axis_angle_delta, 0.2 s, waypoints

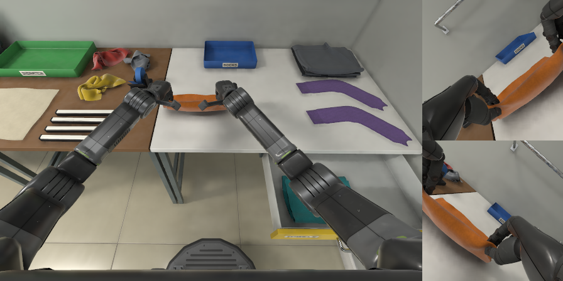R 657 -34 888, 37 7 -93, 91 17 37, 2, tips 17 37 125, 21 55 127, 4 53 125, -13 47 121, -27 49 109. L 656 167 888, 37 -6 -93, -92 16 -37, 4, tips 17 -34 125, 22 -53 126, 7 -53 126, -13 -48 122, -28 -49 109. Base. Head 0 54. Camera 70 1 1436, 58 0 -82, 0 -100 0

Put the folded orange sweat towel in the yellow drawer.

right position: 0.0 0.0 0.2; rotation: -0.27 0.96 0.05 0.3; gripper: 0.0; thumb: 0.3 3.6 -1.8; index: -0.2 -2.5 -1.1; middle: 0.1 -0.9 -0.4; ring: 0.0 0.0 0.1; little: 0.0 0.0 0.0
left position: 0.0 0.0 0.2; rotation: 0.66 0.44 -0.61 0.2; gripper: 0.0; thumb: 0.3 -3.8 -1.9; index: -0.3 2.5 -1.2; middle: -0.2 1.3 -0.7; ring: 0.0 0.0 0.0; little: 0.0 -0.1 0.0
base: 0.0 0.1 0.0
